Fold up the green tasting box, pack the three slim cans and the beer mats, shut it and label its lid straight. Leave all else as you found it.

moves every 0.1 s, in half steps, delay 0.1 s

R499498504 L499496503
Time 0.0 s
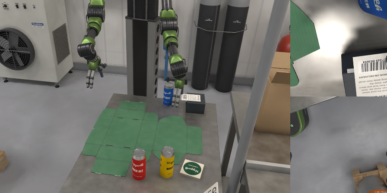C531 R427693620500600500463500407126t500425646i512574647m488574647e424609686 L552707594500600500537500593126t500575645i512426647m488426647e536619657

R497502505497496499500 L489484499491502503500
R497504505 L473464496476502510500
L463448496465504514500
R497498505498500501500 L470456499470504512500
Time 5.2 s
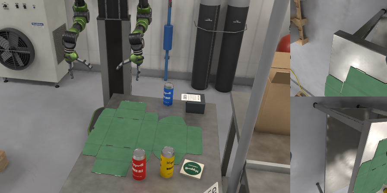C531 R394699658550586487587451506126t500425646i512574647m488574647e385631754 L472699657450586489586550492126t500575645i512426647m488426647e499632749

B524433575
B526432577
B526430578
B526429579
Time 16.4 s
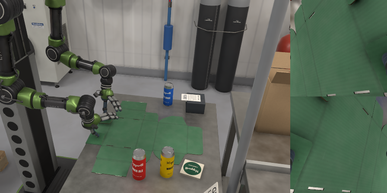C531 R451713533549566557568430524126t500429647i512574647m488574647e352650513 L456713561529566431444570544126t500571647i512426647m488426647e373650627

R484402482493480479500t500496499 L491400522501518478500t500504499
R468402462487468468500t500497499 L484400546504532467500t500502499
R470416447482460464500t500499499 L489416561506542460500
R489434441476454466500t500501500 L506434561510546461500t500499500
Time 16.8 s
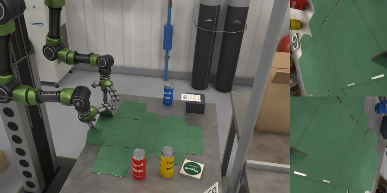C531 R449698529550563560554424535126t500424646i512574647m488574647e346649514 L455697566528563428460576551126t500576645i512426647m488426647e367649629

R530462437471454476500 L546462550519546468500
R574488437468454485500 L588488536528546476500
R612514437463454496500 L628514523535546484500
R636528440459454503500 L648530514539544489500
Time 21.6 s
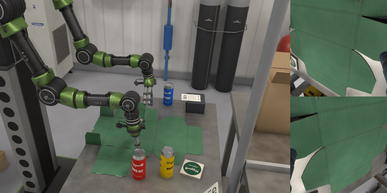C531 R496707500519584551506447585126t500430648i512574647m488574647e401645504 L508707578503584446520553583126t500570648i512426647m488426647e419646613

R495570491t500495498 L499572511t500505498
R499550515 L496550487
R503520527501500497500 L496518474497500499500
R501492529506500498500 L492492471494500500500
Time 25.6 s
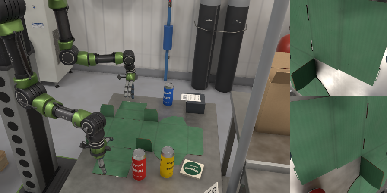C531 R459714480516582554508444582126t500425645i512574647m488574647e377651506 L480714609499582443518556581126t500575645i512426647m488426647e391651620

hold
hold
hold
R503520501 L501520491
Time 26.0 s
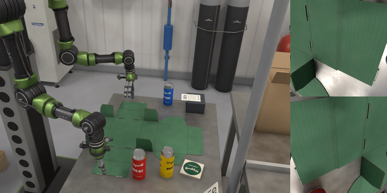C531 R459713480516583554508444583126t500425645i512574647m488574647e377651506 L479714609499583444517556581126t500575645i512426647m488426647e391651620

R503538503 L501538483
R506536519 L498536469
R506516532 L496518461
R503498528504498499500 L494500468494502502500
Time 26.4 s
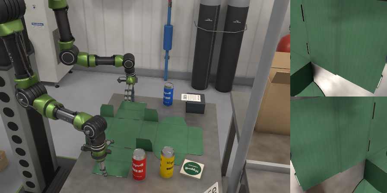C531 R460718482516583553508445583126t500423644i512574647m488574647e377651506 L480718605499583445518555582126t500577644i512426647m488426647e391651620

R499488515509498497500 L494490483488502502500
R497476503516498497500t500503502 L497476497482502504500t500496502
R497462499520498497500t500505503 L499464503480502503500t500495503
R497446503522498497500t500507503 L497448499478502503500t500493504
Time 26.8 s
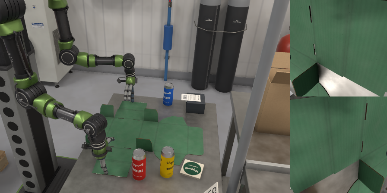C531 R460715483516579559507440579126t500420643i512574647m488574647e377651506 L479715603497579439517560578126t500580643i512426647m488426647e392652620

R498436513522498497500t500509504 L494436489478502503500t500492504
R501428529520498496500t500510504 L491426472478502503500t500489505
R503426547520498496500t500512505 L489426455480502503500t500487506
R505438559t500514506 L487438443t500485506
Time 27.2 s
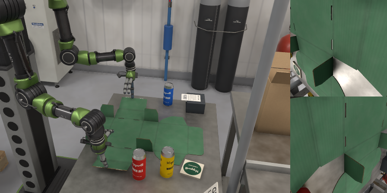C531 R461703486517573566505432573126t500416641i512574647m488574647e377651506 L479703601496573432517568572126t500584641i512426647m488426647e392651620

R506454563513498500500t500517507 L485456437488502502500t500482507
R504478549t500519508 L488478451t500479508
R502496531t500520508 L492494469t500479508
Rt500518507 L494506483t500481507
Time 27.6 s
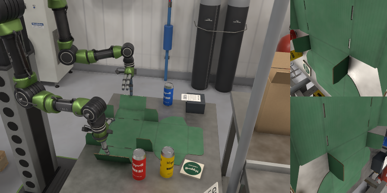C531 R462695493517573567505432573126t500423645i512574647m488574647e377651507 L478696594497573432518568571126t500578644i512426647m488426647e391651620

Lt500486505
Rt500506502
Rt500498499 Lt500502500
R496508508508500499500t500491498 Lt500509498
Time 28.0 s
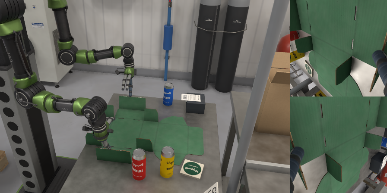C531 R462696494517571568505431572114t500443651i512574647m488574647e377651507 L478696593496571430518569570113t500556651i512426647m488426647e391651620

Rt500486496 Lt500514496
Rt500483495 Lt500518495
R497510503t500483494 L496510499t500520494
R493516473501500502500t500484494 L501516527501500502500t500520493
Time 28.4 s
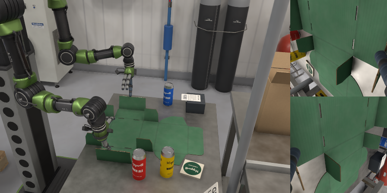C531 R462695494518571568504430572123t500434649i512574647m488574647e376651507 L478695593496571430518570569120t500563650i512426647m488426647e391651620

R490522438492502503500t500487494 L508526561509498501500t500517493
R487542416485502505500 L512548580517498501500t500509495
R486560414478502503500t500501500 L513562584522496497500t500500499
R486576439478502503500t500504502 L506576561522498497500t500495502
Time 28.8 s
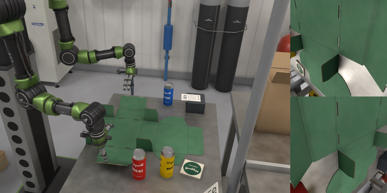C531 R461700483516576563506435576126t500419642i512574647m488574647e378651506 L480701603497576435517564575126t500582642i512426647m488426647e392652620

R490582470480502503500t500505503 L500580532518498496500t500494503
R494570496t500504502 L498568507
R499554509 L497552492506500498500t500497501
R502530518 L496528482502500499500
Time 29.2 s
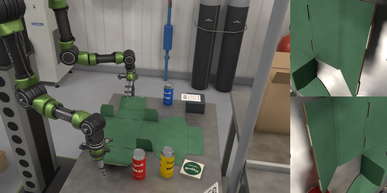C531 R459714478516582555508444582126t500424645i512574647m488574647e378651505 L480714609498582443518557581126t500576645i512426647m488426647e392651620

R503508527502500499500 L494508475498500501500
R502480531506500498500 L492480471494500500500
R502458531509500497500 L492458471492500501500
R504456543 L491456459
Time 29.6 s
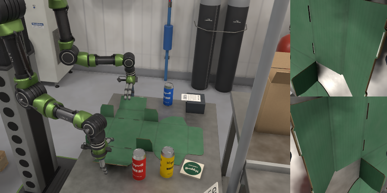C531 R460713483516581557507442581126t500425645i512574647m488574647e377651507 L479714604498581441518558579126t500575645i512426647m488426647e391651620

R509468558502500499500 L489468442
R510494575494500502500 L488494426506500500500
R513514582486500503500 L487514418512498498500
R511506583486500503500 L485506418514498497500t500500501
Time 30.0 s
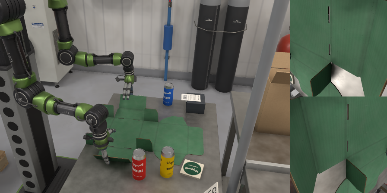C531 R462710492516581556508443581126t500425645i512574647m488574647e375651508 L478711594498582442518557580126t500575645i512426647m488426647e390651620

R511482578488502502500 L485482423510498499500
R508454569498502501500 L486454433502500499500
R508440563506500498500 L488440439494502500500
R506440557514498497500t500505503 L489440442486502503500t500494503
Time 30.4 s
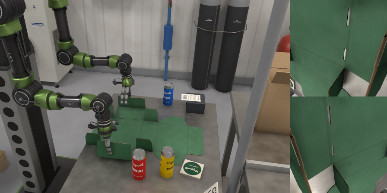C531 R464705507516585551509448585126t500420643i512574647m488574647e372651511 L476706580500585447517552583126t500580643i512426647m488426647e390651620

R506448555518498496500t500507503 L490448444482502504500t500493503
R506462551518498498500t500508504 L492460450484502503500t500491504
R505474540515498499500t500510503i500498500m500498500 L492474458486502503500t500491504
R499490496508498499500t500515502i500489500m500489500 L499490504t500491503
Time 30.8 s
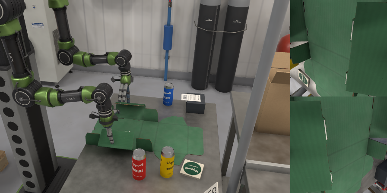C531 R465698515516581557508442581126t500422644i512574647m488574647e372651511 L474698572498581441517558580126t500578644i512426647m488426647e391651619

R489504441504500499500t500515501i500488500m500488500 L508502561496500501500t500492503
R483498398505502496500t500513500i500489499m500489499 L514496605495498497500t500494502
R478478385508502493500t500512500i500490499m500490499 L516476617490496495500t500497501
R479442399516508486500t500512500i500489500m500489500 L511442602480492490500t500499500
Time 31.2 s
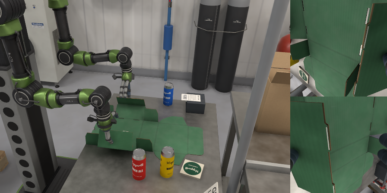C531 R463696502518579559507439579103t500438645i512559647m488559647e373651510 L476696584499578438517561577126t500571647i512426647m488426647e389652620

R480408422522516478500t500499500i500488500m500488500 L507410578472486486500
R491384461530524477500t500495500i500487500m500487500 L502384537466476486500t500504499
R501374496534530480500i500488500m500488500 L501374502464470493500t500504498
R504400513528524489500i500488500m500488500 L499400485470474497500t500504499
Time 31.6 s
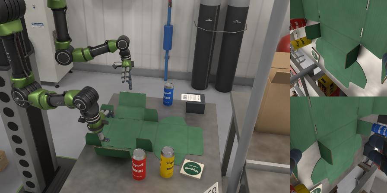C531 R462678493535565568508426567089t500438645i512544646m488544646e372651509 L478678593513565425513574566126t500573646i512426647m488426647e385651620

R504442513515514495500i500488500m500488500 L502442487t500502499
R503478508506506500500i500488500m500488500 L501478496492494501500
Ri500488500m500488500
R500498500502500499500t500507501i500497500m500497500 L498498501
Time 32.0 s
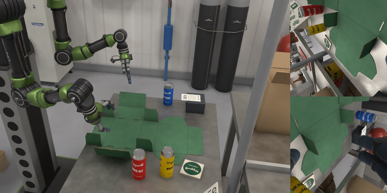C531 R463670495541559569511421561076t500437645i512531647m488531647e372651509 L478670591518559421508579561126t500575645i512426647m488426647e385651620

Rt500502500i500499500m500499500
Rt500509500i500496500m500496500
Rt500510500
Rt500511500
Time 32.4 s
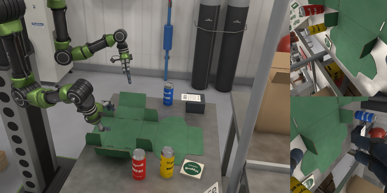C531 R463670495541559570510421561064t500446646i512527647m488527647e372651509 L478670591518559421508579561126t500575645i512426647m488426647e385651620

Rt500511500
Rt500511500
Rt500511500
Rt500512500
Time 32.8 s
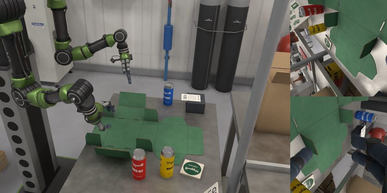C531 R463670495541559570510421561051t500457646i512525647m488525647e372651509 L478671591518559421508579561126t500575645i512426647m488426647e385651620

Rt500512500
Rt500509500i500499500m500499500
Rt500511497i500491498m500491498
Rt500520493i500483495m500483495
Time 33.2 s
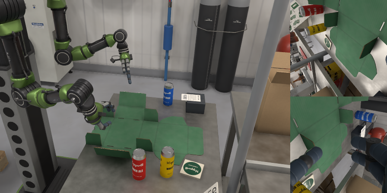C531 R463670495541559570510421561035t500471645i512523646m488523646e372651509 L478671591518559421508579561126t500575645i512426647m488426647e385651620

Rt500524490i500480493m500480493
Rt500520492i500486495m500486495
Rt500512495i500494497m500494497
Rt500506499i500499500m500499500
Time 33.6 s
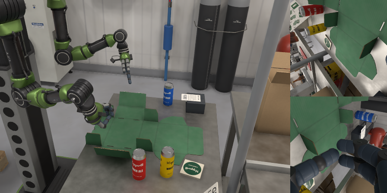C531 R463670495541559570510421561000t500494637i512505640m488505640e372651509 L478671591518559421508579561126t500575645i512426647m488426647e385651620

hold
hold
hold
hold
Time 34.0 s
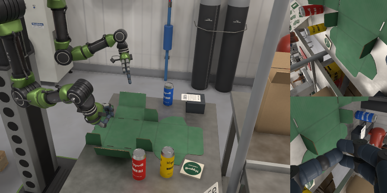C531 R463670495541559570510421561000t500497637i512506641m488506641e372651509 L478671591518559421508579561126t500575645i512426647m488426647e385651620

R490512508508532512500t500483508i500514505m500514505 L496532463518528490500t500498500i500502500m500502500
R482524516518564523500t500477509i500519506m500519506 L496568423535558478500t500490500i500510500m500510500
R475534521524586534500t500479507 L494592392547578470500t500488500i500512500m500512500
R477534520527590535500 L494596386548582467500t500489500i500511500m500511500
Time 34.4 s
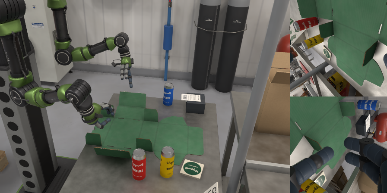C531 R461674497554559560536419547027t500478645i512521646m488521646e366651513 L478680581504570429533566567115t500567646i512435647m488435647e387651620

R477534520527592535500 L492598387550582466500t500489500i500511500m500511500
R480534522525592536500t500499500i500501500m500501500 L492598387549584465500t500497500i500502500m500502500
R477534520525592536500 L491598389549584465500t500487501i500510501m500510501
R477532520525592536500 L489596392547584465500t500496500i500504500m500504500
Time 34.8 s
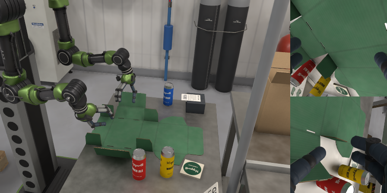C531 R458680500568565535568427504034t500474645i512525647m488525647e356651517 L476698561490589455576536554098t500557646i512443647m488443647e393651618

R475532519525592538500 L487596397547582465500
R470530518528590539500 L487592405546580466500t500497500i500502500m500502500
R466530518528590539500 L487580424540570470500t500485499i500510500m500510500
R460530520530590540500 L490566444534558474500t500497500i500502500m500502500
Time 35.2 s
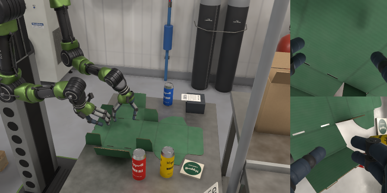C531 R453686503563577509571447454034t500474645i512525647m488525647e351650517 L475715545495599487598508517083t500549646i512449647m488449647e399650610

R454530526534588539500 L493544466523540482500t500505499i500498499m500498499
R448532532537588536500 L496528482513524489500
R441536543542588530500 L498520494
R437540552544588525500 L498526501t500502500
